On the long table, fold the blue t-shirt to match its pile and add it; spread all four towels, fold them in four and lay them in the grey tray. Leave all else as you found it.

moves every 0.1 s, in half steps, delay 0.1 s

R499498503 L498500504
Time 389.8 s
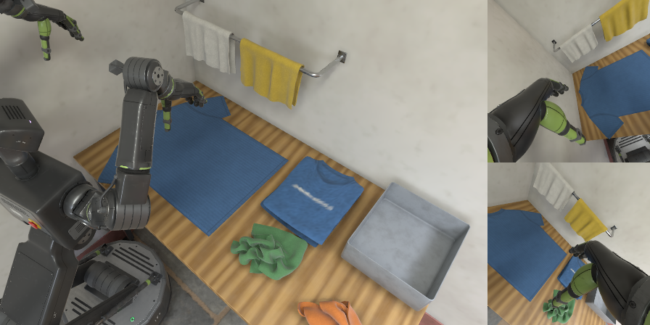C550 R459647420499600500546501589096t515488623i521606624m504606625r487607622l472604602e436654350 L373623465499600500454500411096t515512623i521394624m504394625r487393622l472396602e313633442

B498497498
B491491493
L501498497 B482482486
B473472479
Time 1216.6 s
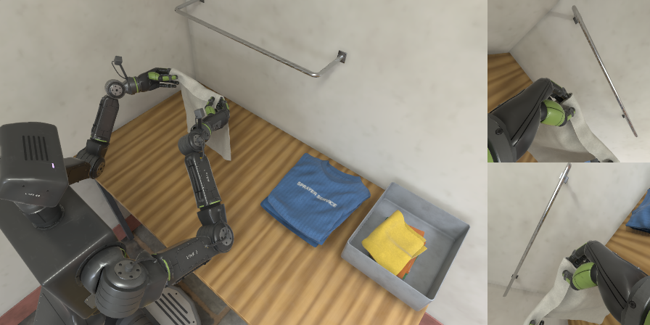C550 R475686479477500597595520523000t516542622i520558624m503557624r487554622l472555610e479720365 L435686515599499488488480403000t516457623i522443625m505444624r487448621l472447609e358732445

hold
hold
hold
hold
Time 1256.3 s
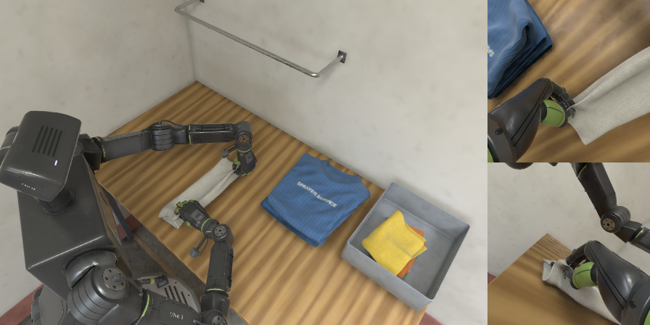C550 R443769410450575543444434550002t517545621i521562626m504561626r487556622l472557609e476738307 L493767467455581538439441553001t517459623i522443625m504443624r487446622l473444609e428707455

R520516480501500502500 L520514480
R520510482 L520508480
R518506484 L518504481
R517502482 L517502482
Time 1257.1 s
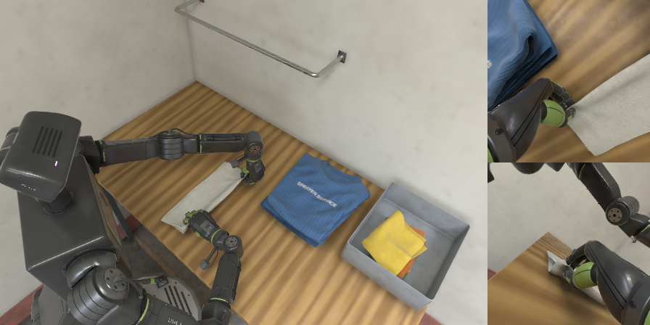C550 R450772404450574544444433549002t517545621i521562626m504561626r487556622l472557609e475738302 L500770461455580539440440553001t517459623i522443625m504443624r487446622l473444609e437703443

hold
hold
hold
R498498501 L494496499
L493496500
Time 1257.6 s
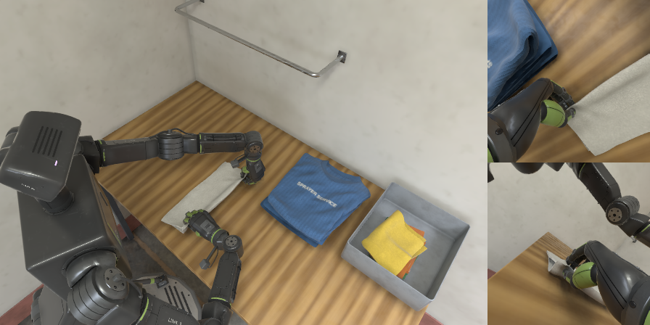C550 R450772404450575544444433549002t517545621i521562626m504561626r487556622l472557609e475738303 L500770461455580539440440553001t517459623i522443625m504443624r487446622l473444609e437703443

R498498501
hold
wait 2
Rt500509496i499488496 Lt501487495
Rt499501499i499492498m500497498r500502500l500503500 Lt500494498i499505499m500500501r500497500l499497500
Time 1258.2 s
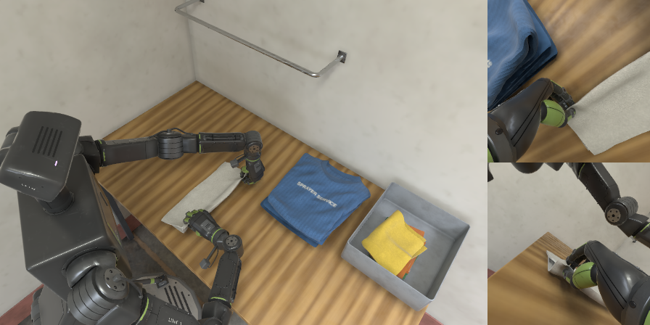C550 R450772404450575544444433549002t517544621i521562626m504561626r487556622l472558609e475738303 L499770461455580539440440553001t516459623i522443625m504443624r487446622l473444609e436704444

R497498499503500501500t498491502i500498499m500500499r500506500l500506500 Lt499504501i499498500m500497501r500493500l500494500
R499498498t498485503i500502499m500503499r500509500l500508500 L496496498499500498500t499511501i499493500m500493501r500491500l500491500
Rt499485503i500504500m500504500l500507500 Lt499512501m500493501r500492500
Rt499487502i500507501m500505501r500506500l500506500 L497496499497502499500t499510501i500493501r500494500l500494500
R499496498t500494501i500504501l500504500 L499496498m500496501r500495500l500495500
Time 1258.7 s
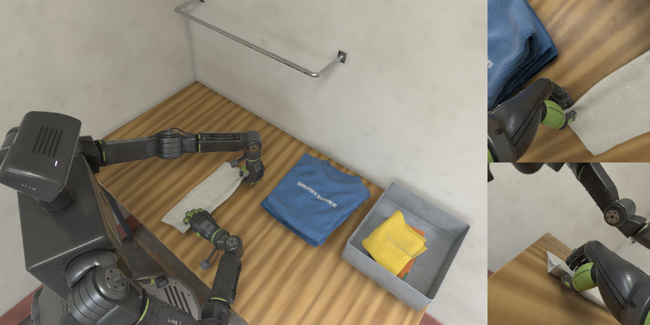C550 R450772404449574545444433549019t515530624i521564625m504564625r487564622l472566609e475738303 L499770461455581539439441553018t515469624i521437625m504436625r487437621l473436609e436704444

R501496497t500496500i500504500m500505500r500505500l500505500 L499494496498500497500t500505500i500495500m500495500r500495500l500494500
R506496494 L502494492496500493500m500496500
R510494489t500497500i500504500m500504500r500504500l500504500 L505492490492500491500t500504500i500496500m500496500r500496500l500495500
R518490481499500498500t500497500i500504500m500504500r500504500l500504500 L513486484488498486500t500503500i500497500r500497500
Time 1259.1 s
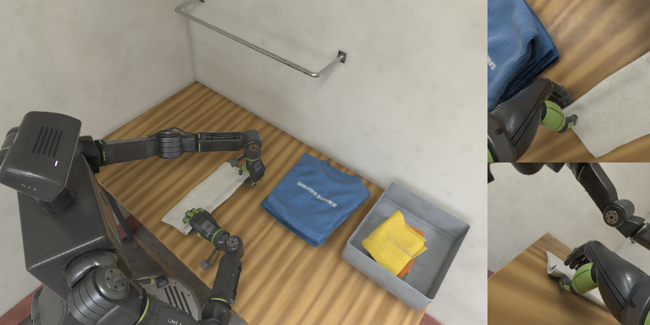C550 R451771403449574545444433549030t515524624i521569625m504569625r487570622l472571609e475738302 L501769459459584536438445556029t515475624i521431625m504431626r487431622l473429609e435704446

R526482474495502496500t500495500i500505500m500505500r500505500l500505500 L519480478486498483500t500504500i500496500m500496500r500496500l500496500
R532466472491506489500i500504500l500504500e530464469 L518464476482498480500
R529454474486508485500t500495500i500504500m500504500r500504500l500504500e536452464 L512450478480496477500t500503500r500497500l500498500e470504539
R516450485483512485500i500503500l500503500e534452471 L501444487484494479500i500499500m500499500
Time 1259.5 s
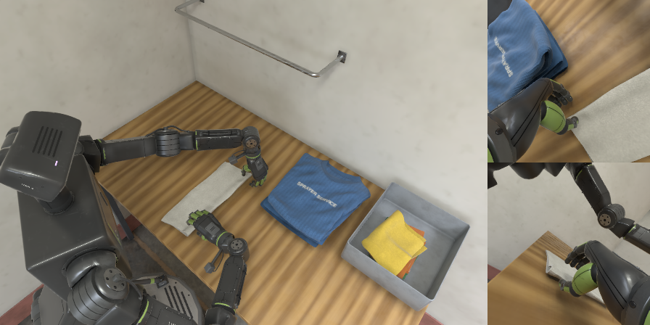C550 R458766398455579542442438553039t515520624i521574626m504574625r487574622l472576609e481731295 L506764455469592526431460560036t515479624i521428625m504427626r487427622l473425609e430706452

R505454497481518486500t500496500i500503500m500503500r500503500l500504500e531454478 L492448495486492483500i500499500m500499500l500499500
R501456504481522486500 L487452502488494486500
R498460508482524488500t500497500i500503500m500503500r500503500l500503500 L484456505490494488500
R496462512483524489500 L481458508492494491500
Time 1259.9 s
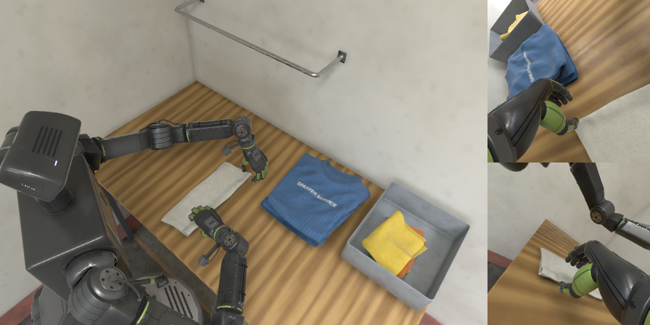C550 R460756397471589535446455571047t514516624i521577626m504578625r487578622l472581609e487721291 L504753454481597515423476559038t515480624i521426625m504426626r487426622l473424609e422707460

R495466515483524489500t501498500i500503500m500502500r500503500l500502500 L477460513492494491500t500501500l500499500
R495470518485522491500 L475464516493494493500
R492472520487520492500t500498500i500502500m500502500r500502500l500502500 L473468518493496493500
R492474520487518492500t500498500 L473470518495496492500
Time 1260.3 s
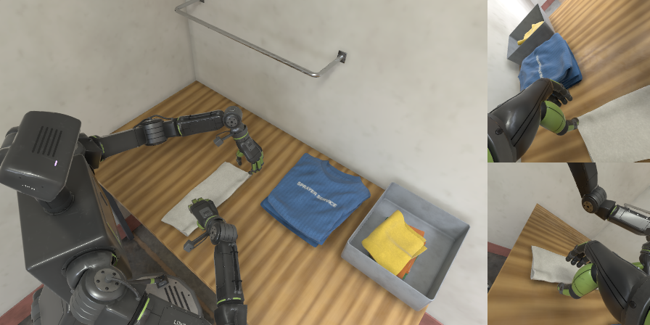C550 R460751400482594528455466582051t515514624i521580626m503580625r487581622l472582609e492713295 L501746456486599510420483557039t515480624i521426625m504426626r487426622l473423609e415708466

R492476520487516492500t500498500i500502500m501502500r500502500 L472472519496496493500i500499500m500499500r500499500
R488478522488516493500i500501500 L472474519494496494500
R489482519491514494500m500501500 L472478519495498496500
R493488512495508496500 L482486512498498497500
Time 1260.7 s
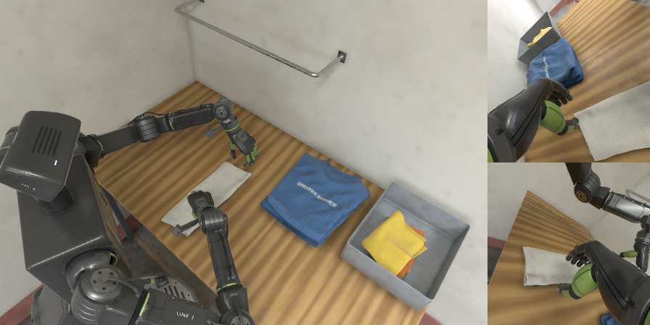C550 R459746405491597521464478591054t515512624i521582626m504582625r487582622l472584609e495711303 L494740461492600505417490555040t515480624i521426625m504425626r487425622l473423609e408709470

hold
R499498498
hold
hold
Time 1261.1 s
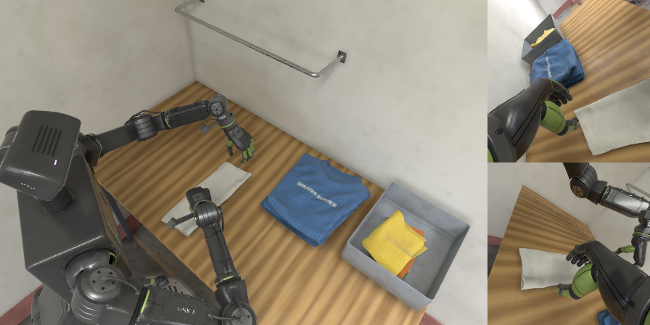C550 R459746406492598520465479591055t515512624i521582626m504582625r487583622l472584609e495711304 L494739462492600505417491555040t515480624i521425625m504425626r487425622l473423609e407709471

hold
L499496498
L501496497
L501498497
hold
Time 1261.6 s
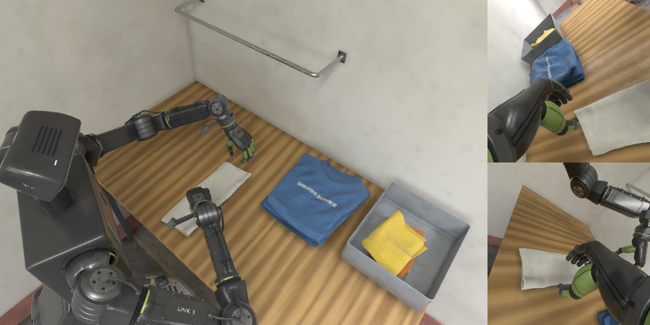C550 R459746406492598520465478591055t515512624i521582626m504582625r487583622l472584609e495711304 L494739462492600505417491555040t515480624i521425625m504425626r487425622l473423609e408709471

hold
R500498507497508499500t500499500i500501500m500501500r500501500l501502500 L489496505499500498500
R501498516496516501500t500497500i500502500m500502500r500502500l501503500e503498522 L482494512497498495500
R501498521496520501500 L476492518497498495500
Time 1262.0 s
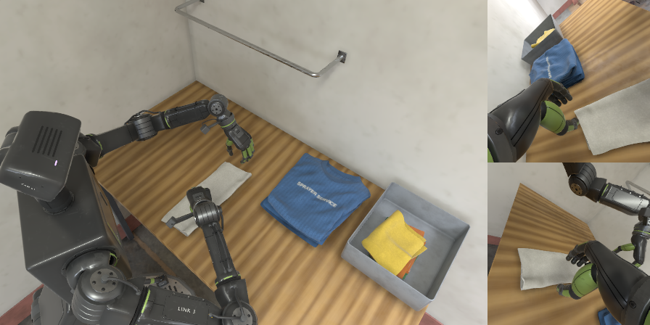C550 R459746408493598518472480594057t515511625i521583626m504583625r487584622l473586609e495711306 L492739463494600503416493554040t515480624i521425625m504425626r487425622l472423609e405709472

R503500522496520501500t500497500i500503500m500503500r500502500l500502500 L476492518497498495500
R502500525496522501500 L474492519496498493500
R505502526494524499500t500497500i500503500m500503500r500503500l500502500 L473494520495498492500
R505502530494526499500 L470492524495498492500
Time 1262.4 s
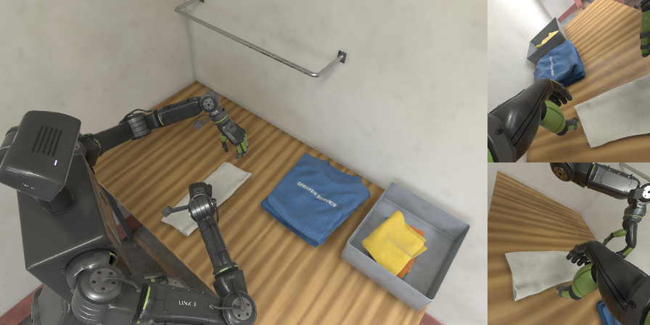C550 R460747414497599515488485598063t515508625i521586626m504586625r487586622l473589609e494713313 L487738468500600500415500553040t515480624i521425625m504425626r487425622l472423609e398711475

R505504533494528499500t500496500i500503500m500503500r500504500l500503499 L469492525496496491500
R505506537493532500500 L466492525496496491500
R506508539493534500500t500496500i500504500m500504500r500504500l500503499 L464492526495496492500
R506510542492534498500 L464492529493496490500
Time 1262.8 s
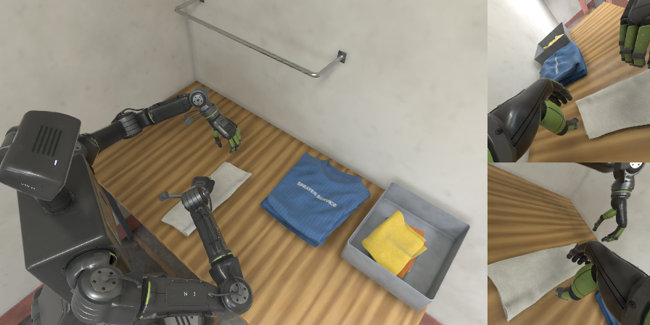C550 R462749423500600509512491599070t515504625i521589626m504589625r487590622l472592608e492716324 L480736474507600496414508550040t515480624i521425625m504425626r487425622l472423609e388712477

R507512541492534498500t500497500i500503500m500503500r500503500l500503499 L464492529493496490500e453498512
R507512541493534500500i500502500 L464492526493496490500
R509514542494534502500t500497500i500502500m500502500r500502500l500502499 L466492525493496490500
R507518541497532502500t500498500i500502500 L467494522495498492500
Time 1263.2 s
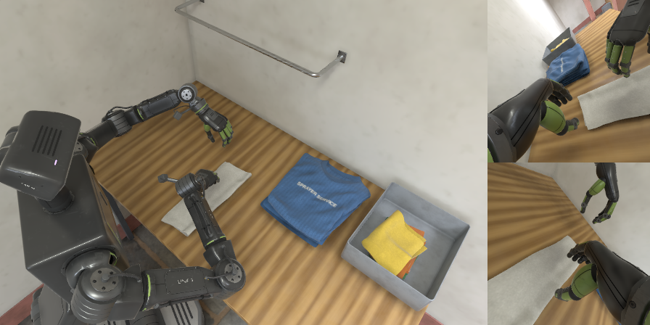C550 R464752431501600504534496594075t515502625i521592626m504592625r487593622l472594607e487718337 L473735480514599492413516548040t515480624i521425625m504425626r487425622l473423609e378712479

R508522538498530501500t500498500i500502500m500502500r500502500l500502500 L468496521495496492500
R507524533498526501500l500501500e475504542 L472496519497496492500
R506526532498524501500t500499500i500502500m500502500r500502500l500501500 L474494515497498492500
R505524530498524501500 L477494513496498493500
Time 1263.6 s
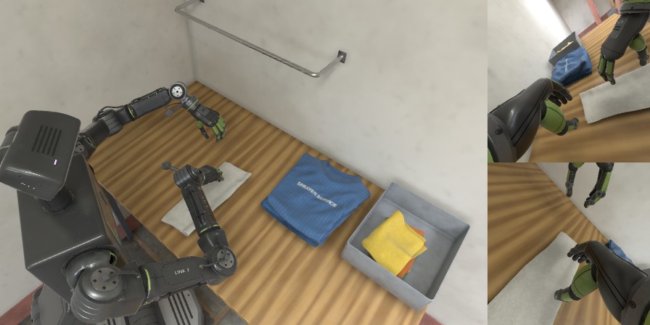C550 R465758440500600501555499584080t515499625i521594626m504594625r487595622l472595607e481720346 L467735485521597489414523545040t515480624i521425625m504425626r487425622l473423609e370712480

R503524527498522501500t500499500m500502500l500501499e481492536 L479496511497498495500
R504522524498518501500e489480534 L479496511497498495500
R504518521500516500500e492478532 L482496509499498496500
R503510512500510500500e494486520 L489498505499498498500
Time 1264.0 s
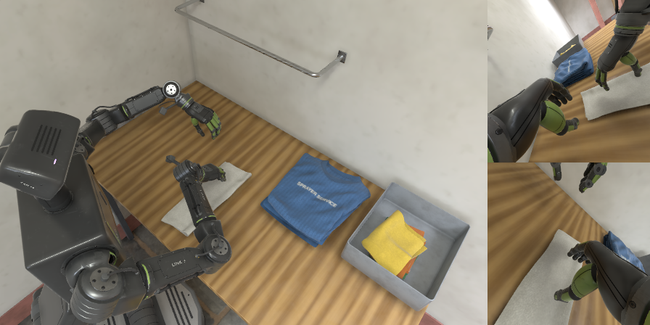C550 R466763445500600500566500575082t515499624i521595626m504595625r487595622l473593608e478717353 L463735488524596488414527543040t515480624i521425625m504425626r487425622l473423609e365712479

L496498498
hold
hold
hold
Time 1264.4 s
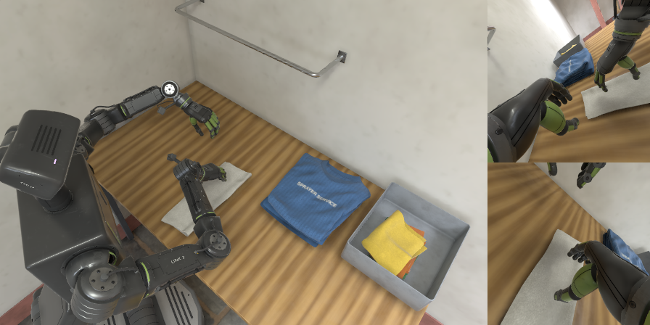C550 R467763445500600500566500575082t515499624i521595626m504595625r487595622l473593608e478717354 L463735487524596488414527543040t515480624i521425625m504425626r487425622l473423609e364712479

hold
hold
R499498496
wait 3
R499506496
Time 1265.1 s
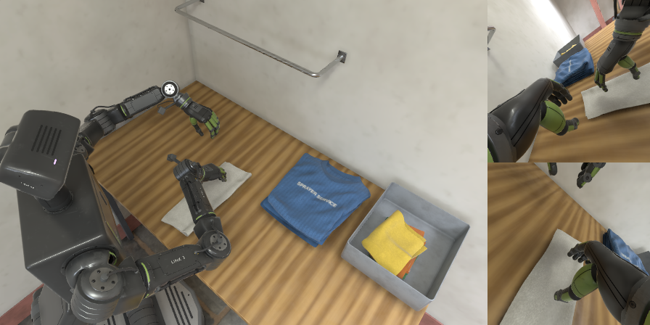C550 R467763445500600500566500575082t515499624i521595626m504595625r487595622l473593608e478717354 L463735487524596488414527543040t515480624i521425625m504425626r487425622l473423609e364712479

R500516493e504496499
R502520492e507492500
R503518493e504494499
R501518494e499500498
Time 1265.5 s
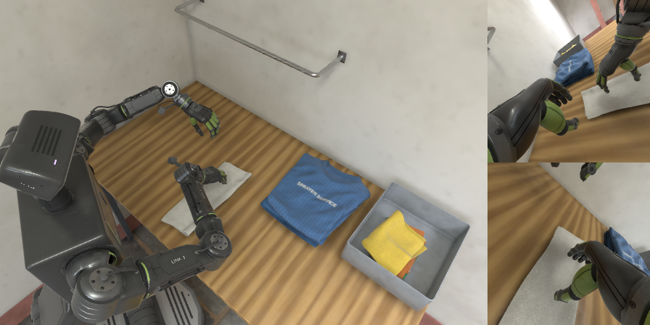C550 R467768444500600500566500575082t515499624i521595626m504595625r487595622l473593608e479716353 L463734487524596488414527543040t515480624i521425625m504425626r487425622l473423609e365712479

R501518494e498506497
R500518493e498508497
R500518493
R499508496
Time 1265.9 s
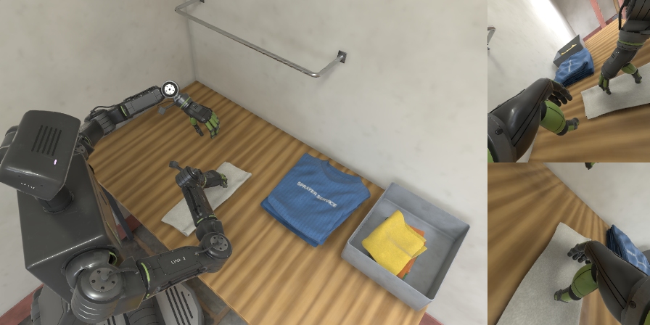C550 R468772443500600500566500575082t515499624i521595626m504595625r487595622l473593608e479717352 L463735487524596488414527543040t515480624i521425625m504425626r487425622l473423609e364712479

hold
hold
R501500497
R501502497
R498504497
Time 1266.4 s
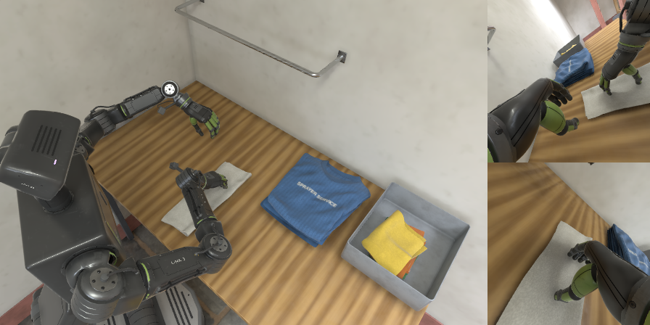C550 R468773443500600500566500575082t515499624i521595626m504595625r487595622l473593608e478718352 L463735487524596488414527543040t515480624i521425625m504425626r487425622l473423609e364712479

R498504497
R499504498
R501504497
R499504498
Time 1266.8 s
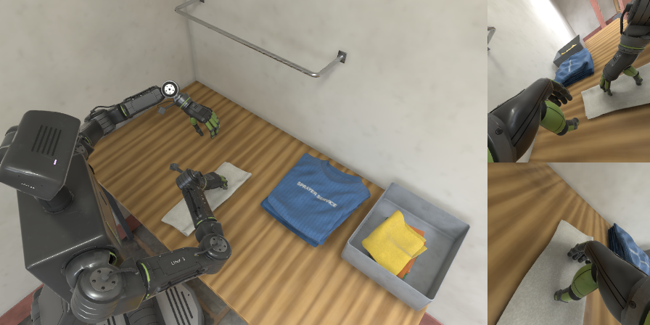C550 R468774443500600500566500575082t515498624i521595626m504595625r487595622l473593608e478718352 L463735487524596488414527543040t515480624i521425625m504425626r487425622l473423609e364712479

R499504498
R499504498t500504500i500499500m500499500r500495500l499499500
Rt501511501i500495501m500497500
R501504497t501519501i500491501m501495500
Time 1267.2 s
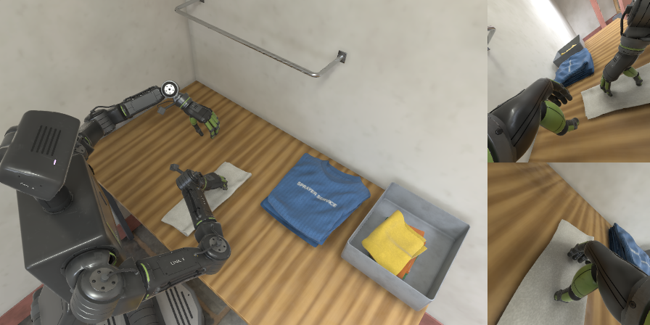C550 R468775443500600500566500575079t515500624i521594626m504595625r487592622l473590609e478719352 L463734487524596488414527543040t515480624i521425625m504425626r487425622l473423609e365712479

Rt501520501i500490501m501494500r500497500l499501500
Rt501515500
Rt500507499i500495499m500496500r500496500l500499500
Rm500496500r500495500l500497500
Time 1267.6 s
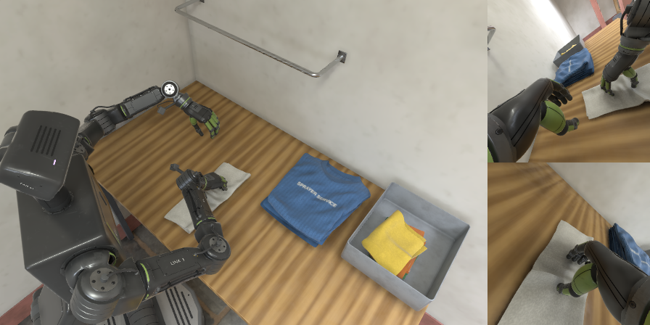C550 R468775443500600500566500575058t515515625i521586626m504589625r487588622l472589609e478719352 L463734487524596488414527543040t515480624i521425625m504425626r487425622l473423609e365712479

Rt500501499i500496499m500495500r500493500l500494500
R498504497t500501500
Rt500497500i500499500m500499500r500499500l500501500
Rt500494500i500502500m500501500r500504500l500505500
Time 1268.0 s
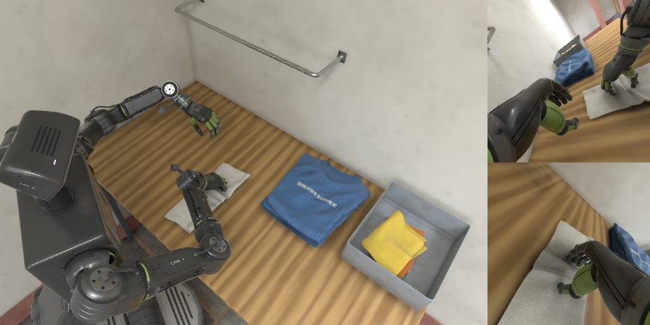C550 R468775443500600500566500575056t515514625i521584625m504585625r487583622l472586609e478719352 L463734487524596488414527543040t515480624i521425625m504425626r487425622l473423609e365712479

Rt500492500i500503500m500502500r500505500l501503500
Rt500492500i500504500l501501500
Rt500492500l500501500
Rm500502501
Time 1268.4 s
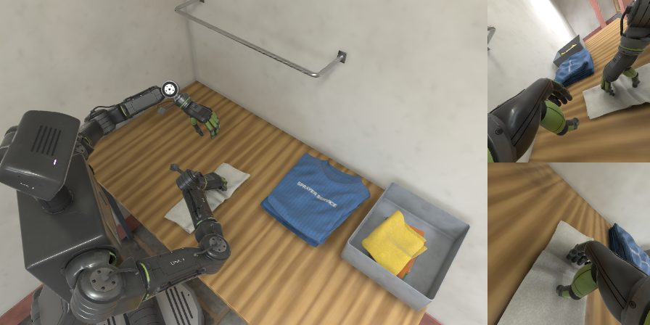C550 R468775443500600500566500575064t515507625i521587625m504587625r487587622l473589609e478719352 L463734487524596488414527543040t515480624i521425625m504425626r487425622l473423609e365712479

Rt500494500i500502500
R499506496t500504500i500499500m500499500r500495500l500494500
Rt501513500i500494500m500497500
R499504496t501520499i500490500m500495500
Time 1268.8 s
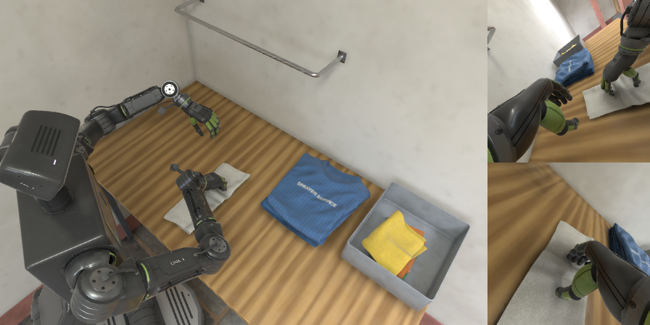C550 R468775443500600500566500575060t515510625i521585625m504586625r487583622l473583609e478719352 L463734487524596488414527543040t515480624i521425625m504425626r487425622l473423609e365712479

Rt501520498m500495500
Rt501518497i499490499m500493499r500495500l500497500
Rt500510498i500492499m500492499r500492500l500493500
Rt500504499l500494500
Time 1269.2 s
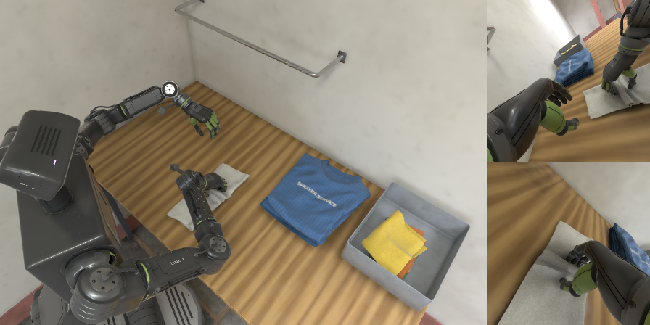C550 R468775443500600500566500575035t516528622i521576625m504579624r487578622l473580609e478719352 L463735487524596488414527543040t515480624i521425625m504425626r487425622l473423609e365712479

R497504495t500495501i500499500m500498500r500498500l500498500
Rt499488502i500504501m500501501r500503500l500503500
Rt499486502m500502501r500504500l500504500
Rt499487502i500505501m500502501
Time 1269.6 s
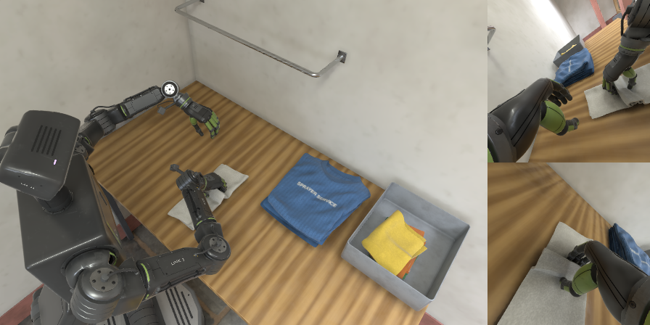C550 R468775443500600500566500575040t515522624i521576625m504578625r487578622l472580609e478719352 L463734487524596488414527543040t515480624i521425625m504425626r487425622l473423609e365712479

Rt500489501
Rt500491501i500504500
Rt500492500i500504499m500501500
Rt500502500i500498500m499500500r500494500l500493500
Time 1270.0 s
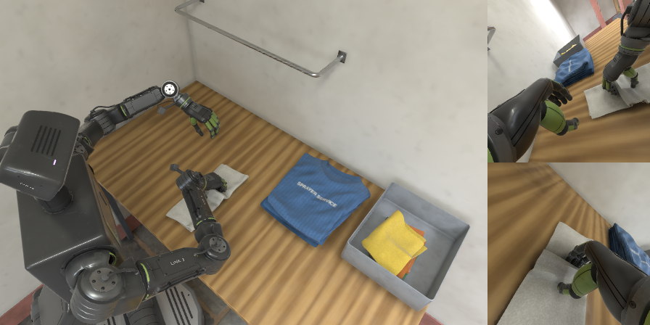C550 R468775443500600500566500575050t515514625i521579625m504579625r487579622l472581609e478719352 L463735487524596488414527543040t515480624i521425625m504425626r487425622l473423609e365712479

Rt501510499i500494500m500498500
Rt501518498i500491500m500496500l500495500
Rt502522496i500489498m500495499
Rt501518496i500490498m500495499r500497499l500498500
